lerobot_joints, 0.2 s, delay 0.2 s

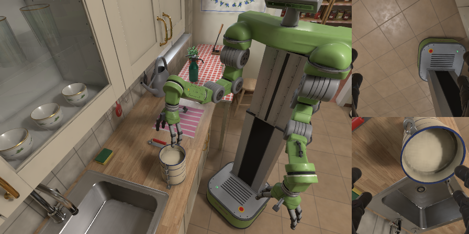R joints -3 -4 89 42 114 153 32, 561 -174 273, 22 -1 -98, 8 100 0, 116, tips 19 -69 147, 18 63 147, -18 67 147, -18 -62 147. L joints 22 -34 88 59 62 -151 131, 415 331 136, 0 0 -100, 0 -100 0, 126, tips 18 74 147, 18 -74 147, -18 -74 147, -18 74 147. Torso joints 829. Base. Camera 910 357 940, -45 -60 -66, -77 64 -5
{"right_j1.pos": -3.4, "right_j2.pos": -3.6, "right_j3.pos": 89.4, "right_j4.pos": 41.7, "right_j5.pos": 113.8, "right_j6.pos": 153.2, "right_j7.pos": 32.4, "right_grip.pos": 92, "right_thumb_x.pos": 18.8, "right_thumb_y.pos": -68.9, "right_thumb_z.pos": 146.9, "right_index_x.pos": 18.4, "right_index_y.pos": 63.0, "right_index_z.pos": 146.7, "right_middle_x.pos": -18.4, "right_middle_y.pos": 66.6, "right_middle_z.pos": 146.8, "right_ring_x.pos": -18.4, "right_ring_y.pos": -62.3, "right_ring_z.pos": 147.0, "left_j1.pos": 21.7, "left_j2.pos": -34.0, "left_j3.pos": 88.5, "left_j4.pos": 59.4, "left_j5.pos": 62.4, "left_j6.pos": -150.6, "left_j7.pos": 130.6, "left_grip.pos": 100, "left_thumb_x.pos": 18.4, "left_thumb_y.pos": 74.0, "left_thumb_z.pos": 146.6, "left_index_x.pos": 18.4, "left_index_y.pos": -74.1, "left_index_z.pos": 146.5, "left_middle_x.pos": -18.4, "left_middle_y.pos": -74.1, "left_middle_z.pos": 146.5, "left_ring_x.pos": -18.4, "left_ring_y.pos": 74.1, "left_ring_z.pos": 146.5, "t1.pos": 829.5, "forward.pos": 0.0, "left.pos": 0.0, "turn_left.pos": 0.0}

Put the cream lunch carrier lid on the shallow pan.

{"right_j1.pos": 11.8, "right_j2.pos": -22.3, "right_j3.pos": 94.8, "right_j4.pos": 55.9, "right_j5.pos": 125.5, "right_j6.pos": 149.0, "right_j7.pos": 11.3, "right_grip.pos": 68, "right_thumb_x.pos": 18.7, "right_thumb_y.pos": -55.7, "right_thumb_z.pos": 146.9, "right_index_x.pos": 18.4, "right_index_y.pos": 44.0, "right_index_z.pos": 146.7, "right_middle_x.pos": -18.4, "right_middle_y.pos": 46.6, "right_middle_z.pos": 146.7, "right_ring_x.pos": -18.4, "right_ring_y.pos": -45.1, "right_ring_z.pos": 147.0, "left_j1.pos": 21.7, "left_j2.pos": -34.0, "left_j3.pos": 89.1, "left_j4.pos": 58.9, "left_j5.pos": 62.7, "left_j6.pos": -151.1, "left_j7.pos": 131.0, "left_grip.pos": 100, "left_thumb_x.pos": 18.4, "left_thumb_y.pos": 74.0, "left_thumb_z.pos": 146.6, "left_index_x.pos": 18.4, "left_index_y.pos": -74.1, "left_index_z.pos": 146.5, "left_middle_x.pos": -18.4, "left_middle_y.pos": -74.1, "left_middle_z.pos": 146.5, "left_ring_x.pos": -18.4, "left_ring_y.pos": 74.1, "left_ring_z.pos": 146.5, "t1.pos": 827.1, "forward.pos": 0.1, "left.pos": 0.0, "turn_left.pos": 0.0}
